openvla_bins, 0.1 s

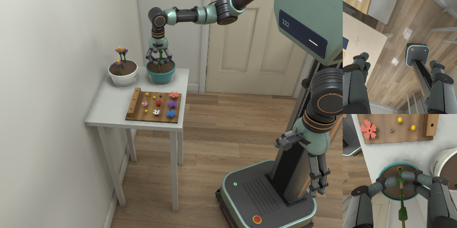R -59 -245 1415, 0 72 69, -99 -8 8, 7, tips 0 -13 129, 12 11 130, -12 11 130. L 308 127 716, 3 72 69, -34 -65 68, 126, tips 0 75 145, 12 -74 147, -12 -74 147. Base. Camera 931, -2 -72 -69

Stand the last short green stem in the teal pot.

128 129 129 128 128 128 6 128 128 128 128 128 128 128 128 128 128 128 128 128 128 128 255 128 128 128 128 128 128 128 128 128 128 128 128
